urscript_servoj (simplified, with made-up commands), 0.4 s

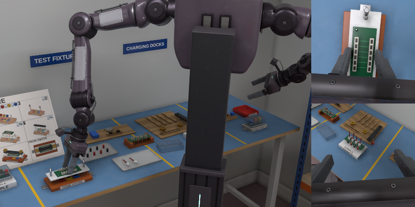R joints 1 82 -43 120 -20 21 -158, 347 -154 280, 21 83 -52, 97 -10 22, 110. L joints -16 79 -100 90 10 -26 47, -151 525 59, -26 26 -93, 70 71 0, 42. Torso joints 930. Base. Camera -1461 -111 922, 90 20 -38, 23 -97 2
right: servoj([0.0211, 1.4309, -0.7549, 2.0992, -0.3556, 0.3656, -2.7579])
right: rq_move(0)
left: servoj([-0.2815, 1.3866, -1.7389, 1.5724, 0.1745, -0.4509, 0.8277])
left: rq_move(158)
set_torso([0.930])
set_base([0.000, 0.000, 0.0000])

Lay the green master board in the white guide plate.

right: servoj([0.0216, 1.4303, -0.7548, 2.0981, -0.3566, 0.3663, -2.7580])
left: servoj([-0.2932, 1.5061, -1.7425, 1.7251, 0.2108, -0.4803, 0.7933])
left: rq_move(165)
set_base([0.000, 0.000, 0.0002])
